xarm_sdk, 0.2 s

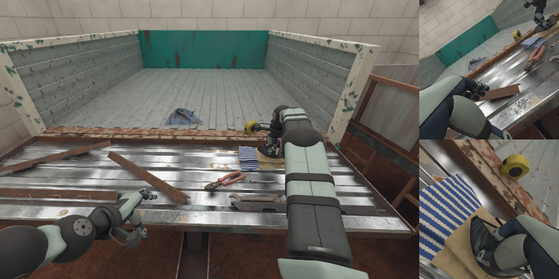R 435 -708 60, -18 22 -96, 60 -75 -29, 0, tips 13 31 104, 18 43 106, 4 42 105, -10 41 102. L 460 -164 112, -3 -42 -91, -71 65 -28, 81, tips 13 10 103, 18 -89 104, 3 -89 105, -11 -90 102. Camera 121 -65 538, 62 -58 -53, -68 -73 0
right.set_servo_cartesian([435.3, -708.4, 60.1, -163.4, 0.2, 38.5])
right.set_gripper_position(0)
right.move_thumb(13.1, 30.5, 104.3)
right.move_index(17.7, 43.1, 105.7)
right.move_middle(4.0, 41.7, 104.5)
right.move_ring(-10.4, 40.6, 102.5)
left.set_servo_cartesian([459.5, -164.3, 112.4, -162.8, -18.3, -138.2])
left.set_gripper_position(850)
left.move_thumb(12.6, 10.3, 103.3)
left.move_index(17.6, -89.0, 104.3)
left.move_middle(3.3, -89.5, 105.3)
left.move_ring(-10.5, -90.1, 102.1)

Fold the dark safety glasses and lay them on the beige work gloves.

right.set_servo_cartesian([435.6, -709.4, 56.8, -163.7, 0.6, 38.7])
right.move_thumb(13.1, 34.5, 103.3)
right.move_index(17.7, 41.1, 105.2)
right.move_middle(4.0, 40.2, 104.0)
right.move_ring(-10.0, 38.8, 101.6)
left.set_servo_cartesian([459.4, -164.0, 112.5, -162.7, -18.3, -138.2])
left.move_index(17.7, -89.0, 104.3)
